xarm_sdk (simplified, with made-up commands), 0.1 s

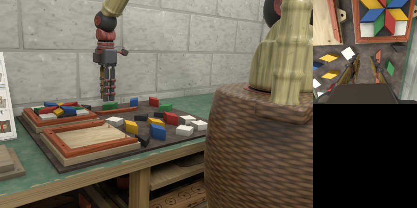R 690 45 970, -1 0 -100, 98 -18 -1, 34. Base. Camera -138 673 1186, 65 -73 -23, -74 -67 5
arm.set_servo_cartesian([690.0, 45.5, 969.7, -179.6, 0.2, 79.4])
arm.set_gripper_position(220)
base.move(0.0, 0.0, 0.0)

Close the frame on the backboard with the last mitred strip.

arm.set_servo_cartesian([716.8, -14.0, 966.1, -179.9, 0.5, 79.3])
base.move(0.1, 0.0, 0.0)
